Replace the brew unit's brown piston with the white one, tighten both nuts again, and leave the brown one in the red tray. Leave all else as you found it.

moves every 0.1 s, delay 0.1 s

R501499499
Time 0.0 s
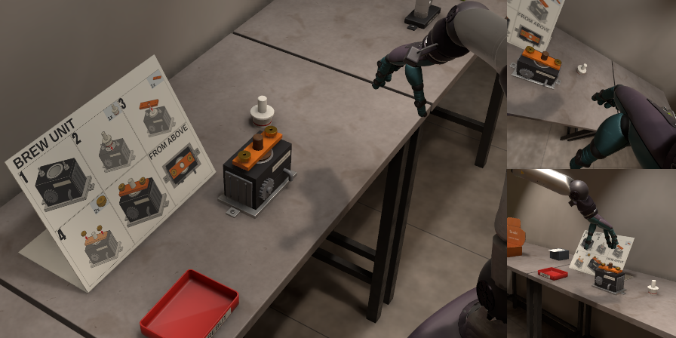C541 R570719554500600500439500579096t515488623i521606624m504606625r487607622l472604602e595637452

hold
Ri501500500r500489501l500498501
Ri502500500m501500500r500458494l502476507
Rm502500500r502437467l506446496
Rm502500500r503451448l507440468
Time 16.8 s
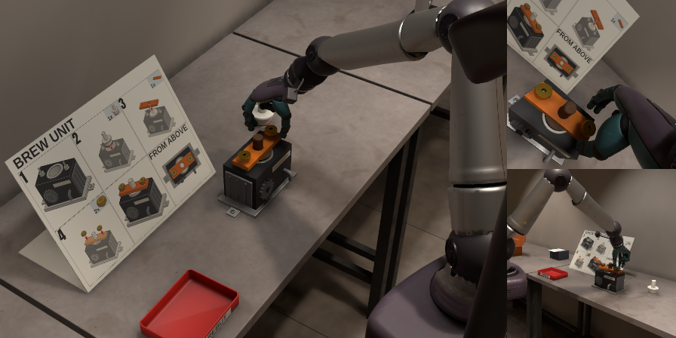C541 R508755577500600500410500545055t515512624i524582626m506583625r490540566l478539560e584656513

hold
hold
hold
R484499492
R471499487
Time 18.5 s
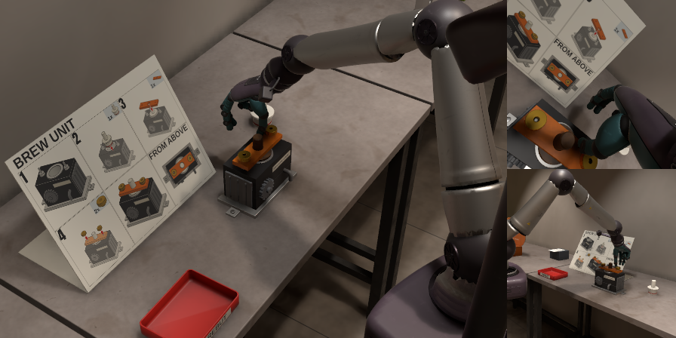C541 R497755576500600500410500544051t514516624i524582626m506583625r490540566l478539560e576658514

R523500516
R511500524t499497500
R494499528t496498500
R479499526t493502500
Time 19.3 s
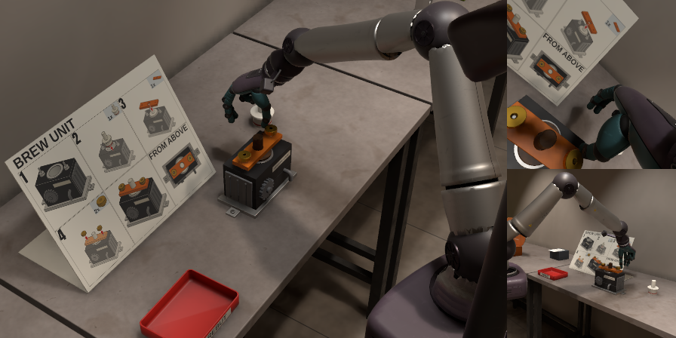C541 R495755582500600500410500544055t510512624i524582626m506583625r490540566l478539560e576661518

R527498481t504500500
R530499499t502496501
R522500516
R512500525
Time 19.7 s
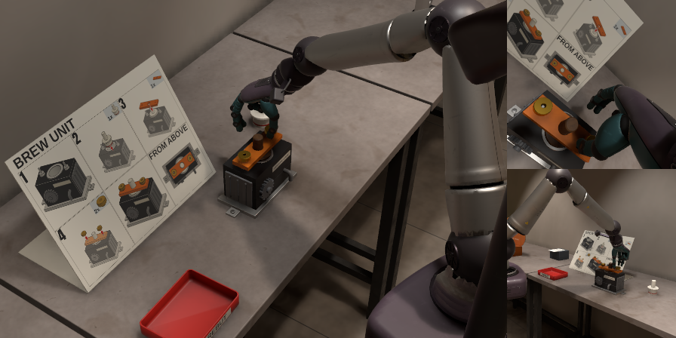C541 R502755576500600500410500544055t516513625i524582626m506583625r490540566l478539560e580657513

R494499528t497499500
R479500526t494503499
R467499507t494509499
R466499484t499514500
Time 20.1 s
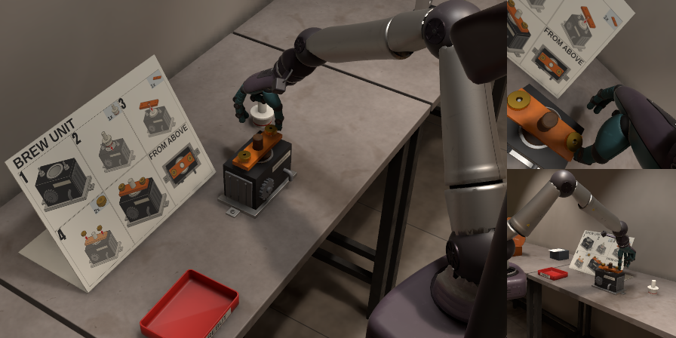C541 R501755585500600500411500545065t511502624i524582626m506583625r490540566l478539560e580660517

R487499467t504511500
R511498465t504506500
R528498481t503500500
R531499500t502497501
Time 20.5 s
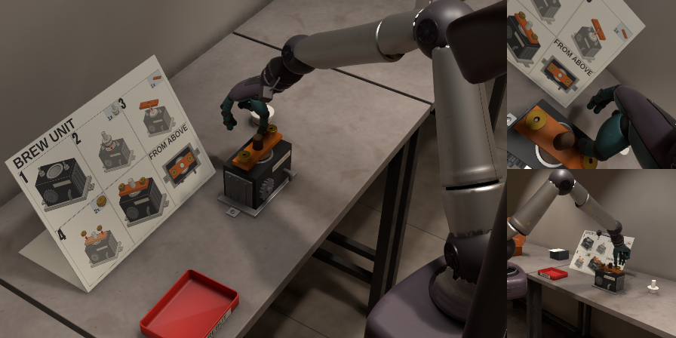C541 R497755576500600500410500544052t514515624i524582626m506583625r490540566l478539560e577658514

R523500516t501496501
R511500525e501509511
R494499528t496499500e488514514
R478500525t493503500
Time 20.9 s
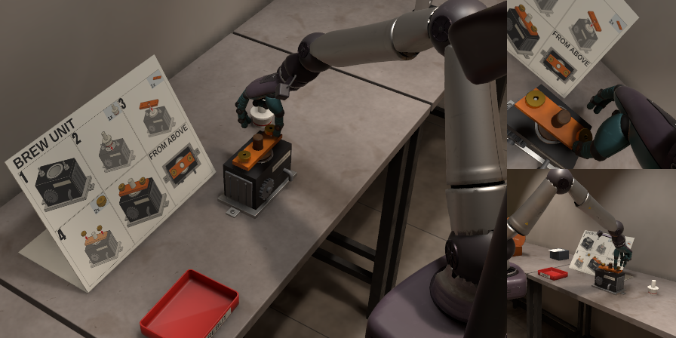C541 R504755580500600500410500545062t520506625i524582626m506583625r490540566l478539560e582658515

R467499507t493509500
R467500484t500511500
R488499468t502506500
R513498466t503502500
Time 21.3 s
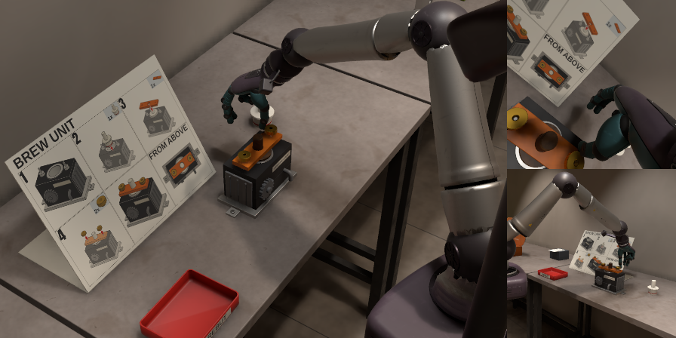C541 R495755582500600500410500544055t512513624i524582626m506583625r490540566l478539560e575661517

R528498481t503499500
R531499499t502498500
R522500515t501498500
R511500524
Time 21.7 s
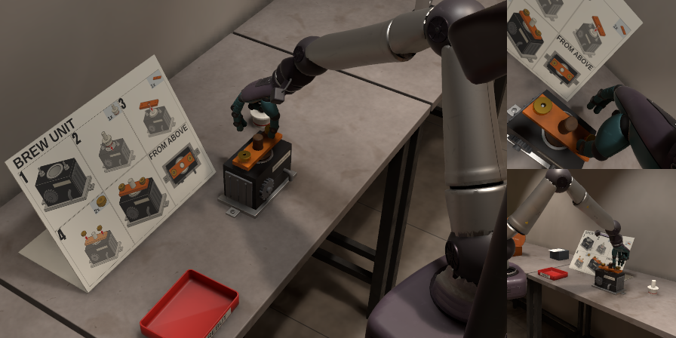C541 R502755576500600500410500544055t516512624i524582626m506583625r490540566l478539560e580656513

R493499528t498500500
R477499524t497504500
R466499505t499507500
R468500482t503508500
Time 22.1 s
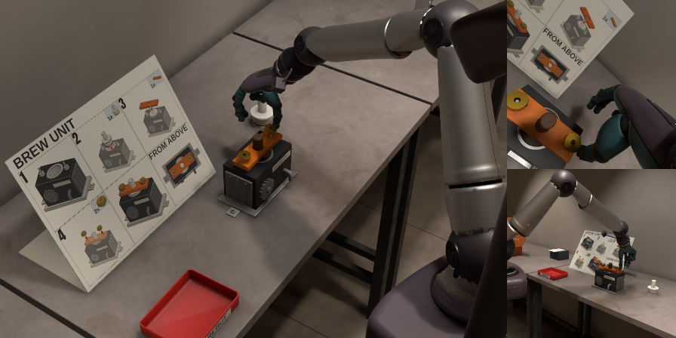C541 R500755585500600500410500544059t512508624i524582626m506583625r490540566l478539560e579660517

R489499468
R513498467t502501500
R527498482t501498500
R530499499
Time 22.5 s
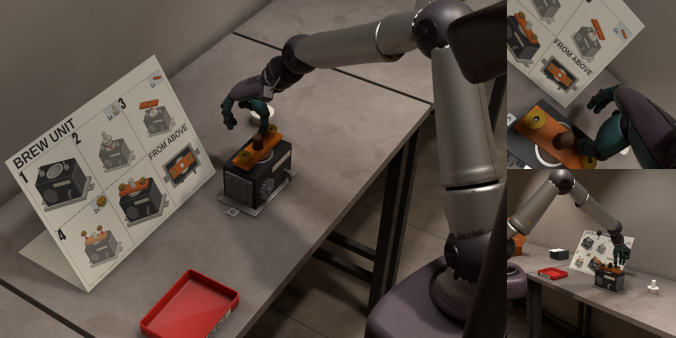C541 R497755576500600500410500544054t515513624i524582626m506583625r490540566l478539560e576658514

R522500515
R511500524
R493500527t498501500
R477500524
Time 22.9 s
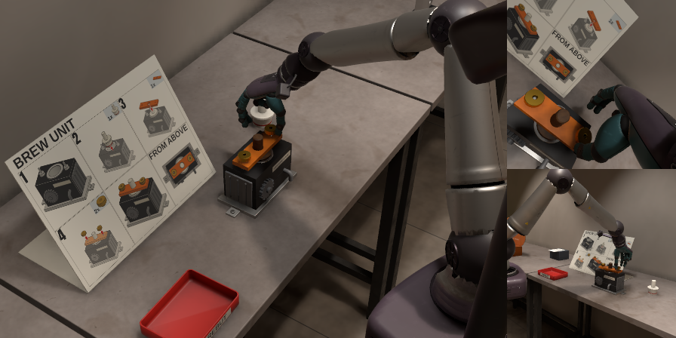C541 R504755580500600500410500544062t516506624i524582626m506583625r490540566l478539560e581658514

R466499505t499508501
R468499483t503509501
R489499468t503505500
R514498466t502500500
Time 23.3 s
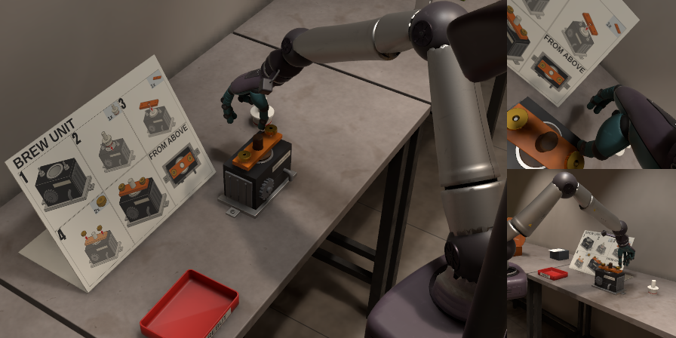C541 R495755582500600500410500544054t514513625i524582626m506583625r490540566l478539560e575661517

R538499481t501498500
R549500497t500497500
R540501505
hold
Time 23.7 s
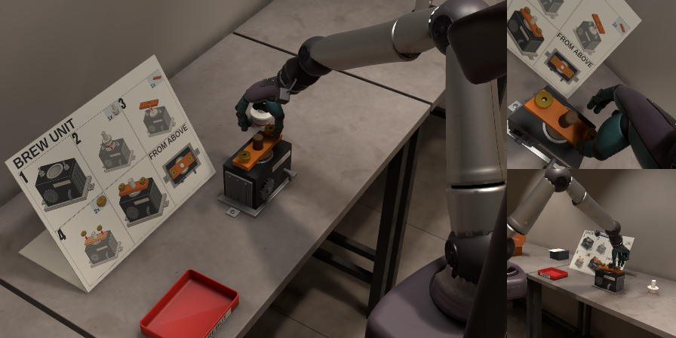C541 R506755576500600501410500545055t515512625i524582626m506583625r490540566l478539560e582656513

hold
hold
hold
hold
Rt500512500i500488500m500488500
